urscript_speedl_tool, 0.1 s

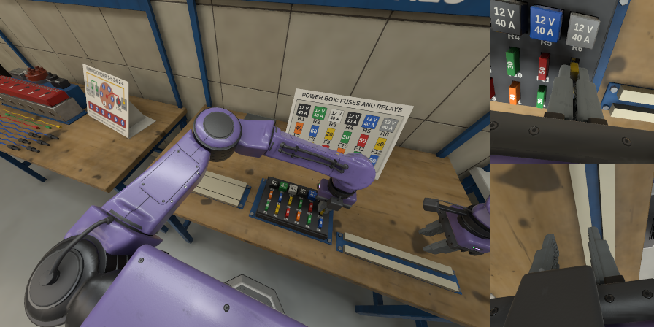R 508 508 138, 0 100 0, -34 0 -94, 38. L 262 547 254, -1 100 0, 94 1 -34, 8. Base. Head 22 51. Camera 623, 0 78 63, 100 0 0

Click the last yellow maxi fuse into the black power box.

speedl(in_tool([0.000, 0.000, 0.000, 0.00, 0.00, 0.00]), a=5) # right
rq_move(152) # right
speedl(in_tool([-0.001, 0.010, 0.051, 0.00, 0.00, 0.00]), a=5) # left
rq_move(255) # left
set_base([0.000, 0.000, 0.00])
set_head([0.00, 0.00])
